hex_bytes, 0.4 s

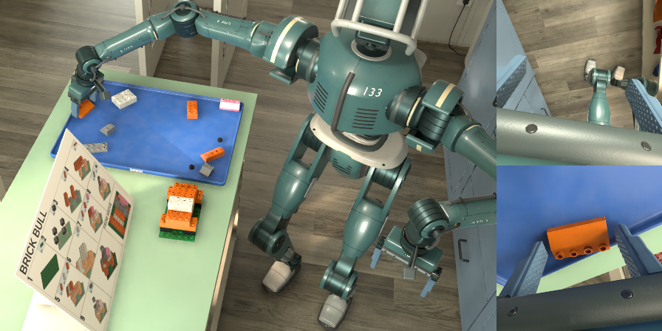R -413 1303 1414, -20 97 13, -48 1 -88, 76. L 416 1115 717, 0 100 0, -83 0 56, 110. Base. Camera 1335, 6 74 68, 100 -8 0

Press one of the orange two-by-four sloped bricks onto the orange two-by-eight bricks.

80A80082E800800800504800800800800800800000800800800
